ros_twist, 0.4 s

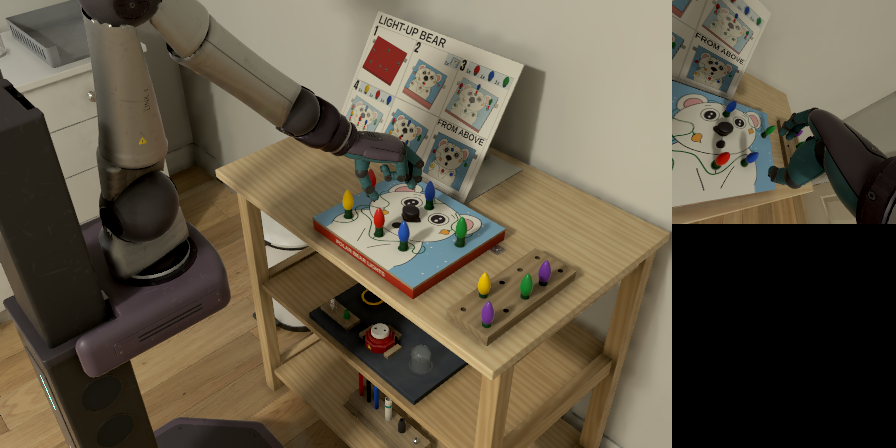R 459 -129 175, 18 -16 -97, 88 -41 23, 51, tips 15 14 124, 24 79 125, 7 80 125, -10 41 62, -22 39 56. Base. Camera -244 -885 876, 48 64 -60, 77 -63 -5

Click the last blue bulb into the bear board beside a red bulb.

twist: {linear: {x: -0.039, y: 0.017, z: 0.035}, angular: {x: 0.00, y: 0.00, z: 0.00}}
gripper: {position: 0.050}
thumb: {thumb_x: 0.000, thumb_y: 0.000, thumb_z: 0.000}
index: {index_x: 0.000, index_y: 0.000, index_z: 0.000}
middle: {middle_x: 0.000, middle_y: 0.000, middle_z: 0.000}
ring: {ring_x: 0.000, ring_y: 0.001, ring_z: 0.003}
little: {little_x: 0.003, little_y: -0.001, little_z: 0.004}
cmd_vel: {linear: {x: 0.000, y: 0.000}, angular: {z: 0.000}}
